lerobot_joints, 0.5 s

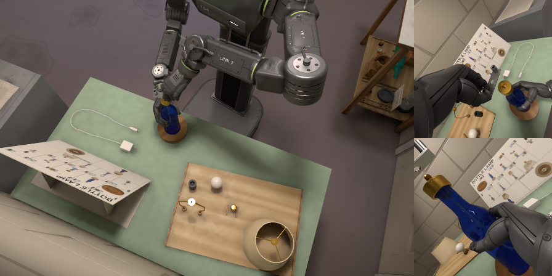R joints -12 11 -21 100 109 -17 -15, 435 -2 133, 24 97 -3, 97 -24 1, 47, tips 13 7 105, 18 67 105, 4 67 106, -10 69 103, -23 76 91. L joints 108 32 -109 131 56 -67 90, 428 19 305, 0 -3 -100, -94 33 -2, 6, tips 13 -29 104, 20 -48 105, 5 -48 105, -8 -36 47, -18 -35 43. Torso joints 784. Base. Camera 789 371 1126, -33 -20 -92, -56 83 2
{"right_j1.pos": -12.4, "right_j2.pos": 11.2, "right_j3.pos": -21.4, "right_j4.pos": 100.5, "right_j5.pos": 108.6, "right_j6.pos": -16.8, "right_j7.pos": -15.3, "right_grip.pos": 58, "right_thumb_x.pos": 12.6, "right_thumb_y.pos": 7.1, "right_thumb_z.pos": 105.1, "right_index_x.pos": 17.7, "right_index_y.pos": 66.7, "right_index_z.pos": 105.3, "right_middle_x.pos": 3.8, "right_middle_y.pos": 66.8, "right_middle_z.pos": 105.9, "right_ring_x.pos": -10.3, "right_ring_y.pos": 68.7, "right_ring_z.pos": 102.6, "right_little_x.pos": -23.0, "right_little_y.pos": 75.9, "right_little_z.pos": 91.4, "left_j1.pos": 108.0, "left_j2.pos": 32.3, "left_j3.pos": -108.7, "left_j4.pos": 130.7, "left_j5.pos": 56.2, "left_j6.pos": -66.9, "left_j7.pos": 90.0, "left_grip.pos": 8, "left_thumb_x.pos": 13.0, "left_thumb_y.pos": -29.1, "left_thumb_z.pos": 104.4, "left_index_x.pos": 19.8, "left_index_y.pos": -47.7, "left_index_z.pos": 105.2, "left_middle_x.pos": 4.7, "left_middle_y.pos": -48.1, "left_middle_z.pos": 105.1, "left_ring_x.pos": -8.5, "left_ring_y.pos": -36.1, "left_ring_z.pos": 47.1, "left_little_x.pos": -18.3, "left_little_y.pos": -34.8, "left_little_z.pos": 42.8, "t1.pos": 783.8, "forward.pos": 0.0, "left.pos": 0.0, "turn_left.pos": 0.0}

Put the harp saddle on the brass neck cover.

{"right_j1.pos": -12.4, "right_j2.pos": 11.2, "right_j3.pos": -21.3, "right_j4.pos": 100.5, "right_j5.pos": 108.7, "right_j6.pos": -17.0, "right_j7.pos": -15.4, "right_grip.pos": 40, "right_thumb_x.pos": 9.2, "right_thumb_y.pos": 36.1, "right_thumb_z.pos": 101.1, "right_index_x.pos": 17.2, "right_index_y.pos": 49.5, "right_index_z.pos": 102.2, "right_middle_x.pos": 3.4, "right_middle_y.pos": 56.4, "right_middle_z.pos": 103.4, "right_ring_x.pos": -9.8, "right_ring_y.pos": 60.7, "right_ring_z.pos": 101.6, "right_little_x.pos": -22.6, "right_little_y.pos": 74.1, "right_little_z.pos": 92.3, "left_j1.pos": 106.0, "left_j2.pos": 31.0, "left_j3.pos": -109.5, "left_j4.pos": 130.4, "left_j5.pos": 53.2, "left_j6.pos": -66.7, "left_j7.pos": 91.6, "left_grip.pos": 0, "left_thumb_x.pos": 12.0, "left_thumb_y.pos": -37.1, "left_thumb_z.pos": 101.4, "left_index_x.pos": 18.9, "left_index_y.pos": -43.7, "left_index_z.pos": 103.9, "left_middle_x.pos": 4.7, "left_middle_y.pos": -45.0, "left_middle_z.pos": 103.4, "left_ring_x.pos": -8.6, "left_ring_y.pos": -36.1, "left_ring_z.pos": 47.5, "left_little_x.pos": -18.0, "left_little_y.pos": -34.9, "left_little_z.pos": 43.1, "t1.pos": 783.6, "forward.pos": 0.0, "left.pos": -0.1, "turn_left.pos": 0.0}
